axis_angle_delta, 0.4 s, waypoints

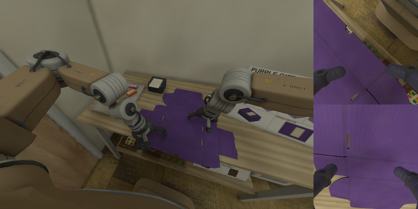R 495 -78 68, 37 4 -93, -11 99 0, 82, tips 0 -49 147, 0 49 147. L 298 97 68, 9 -43 -90, -66 65 -37, 53, tips 0 35 134, 0 -34 134. Base. Head 19 45. Camera 105 28 520, 66 23 -71, 33 -94 0

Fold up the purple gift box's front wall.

right position: 0.0 1.9 -5.0; rotation: -0.90 -0.44 0.07 0.1; gripper: 8.2; thumb: 0.0 -0.1 0.0
left position: -0.3 -0.3 0.0; rotation: -0.58 0.74 0.33 0.9; gripper: 5.2; thumb: 0.0 -0.1 -0.1; index: 0.0 0.0 0.0
base: 0.0 0.0 0.0
head: -0.1 0.0
